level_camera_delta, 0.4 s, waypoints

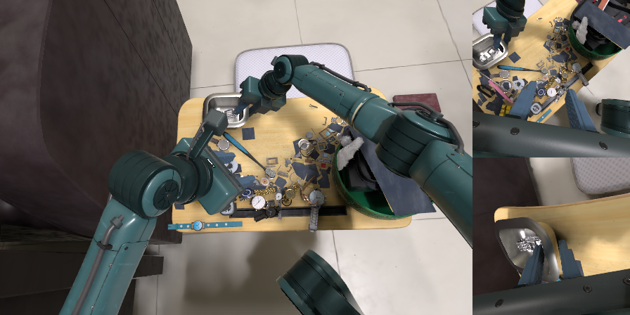R -50 694 390, -56 83 1, 83 56 -3, 24. L -47 471 149, 41 85 33, 63 0 -78, 45. Camera 729, -10 94 34, 99 10 0

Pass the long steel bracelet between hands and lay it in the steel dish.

R530436500500500500526 L500500500500500500500
